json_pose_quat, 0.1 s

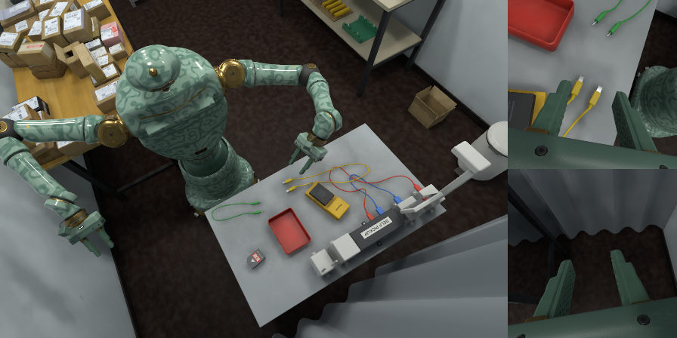R 445 -443 179, 74 9 -67, 13 -99 0, 40. L 502 297 143, 13 -63 -77, -98 -20 0, 46. Base. Camera 886 27 1104, -43 12 -90, 47 88 -11
{"right": {"position": [0.445, -0.443, 0.179], "rotation": [0.025, -0.911, -0.059, -0.407], "gripper": 0.040}, "left": {"position": [0.502, 0.297, 0.143], "rotation": [0.218, 0.727, -0.595, 0.264], "gripper": 0.046}, "base": [0.000, 0.000, 0.000]}

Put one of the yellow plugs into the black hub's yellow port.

{"left": {"position": [0.517, 0.309, 0.101], "rotation": [0.229, 0.681, -0.650, 0.247]}}
